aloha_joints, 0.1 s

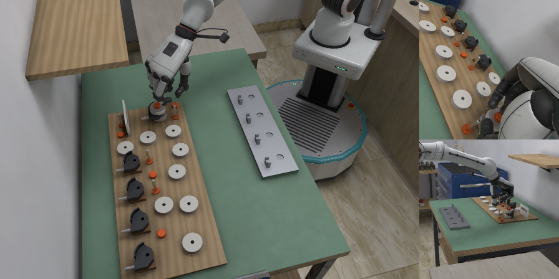R joints 23 37 71 11 37 -40, 813 -253 92, 9 -1 -100, 99 -12 9, 7, tips 25 46 155, 25 87 156, 9 62 105, -14 57 94, -31 56 85. Torso joints 384. Base. Camera 1399 279 827, -53 -36 -77, -55 83 -1
[0.405, 0.646, 1.247, 0.199, 0.647, -0.696, 0.05, 0.025, 0.046, 0.155, 0.025, 0.087, 0.156, 0.009, 0.062, 0.105, -0.014, 0.057, 0.094, -0.031, 0.056, 0.085, 0.384, 0.000, 0.000, 0.000]

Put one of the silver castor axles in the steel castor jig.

[0.403, 0.665, 1.279, 0.245, 0.592, -0.716, 0.05, 0.025, 0.046, 0.155, 0.025, 0.087, 0.157, 0.009, 0.062, 0.106, -0.014, 0.057, 0.094, -0.030, 0.055, 0.085, 0.384, 0.000, 0.000, 0.000]
